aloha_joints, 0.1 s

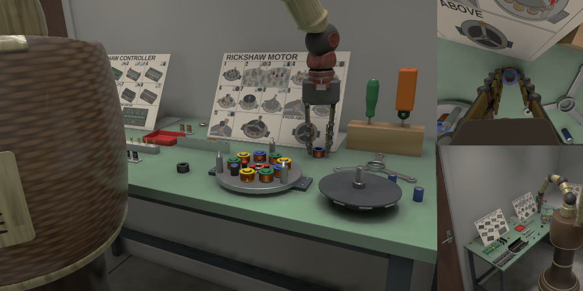R joints 71 58 30 56 0 36 -52, 259 -663 34, 0 -1 -100, -33 -94 1, 32. Torso joints 408. Base. Camera -624 -291 361, 94 -10 -32, -13 -99 -5
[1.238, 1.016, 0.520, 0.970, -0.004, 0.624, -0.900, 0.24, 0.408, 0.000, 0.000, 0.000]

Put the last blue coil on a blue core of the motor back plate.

[1.239, 1.009, 0.520, 0.974, -0.004, 0.628, -0.900, 0.19, 0.408, 0.000, 0.000, 0.000]
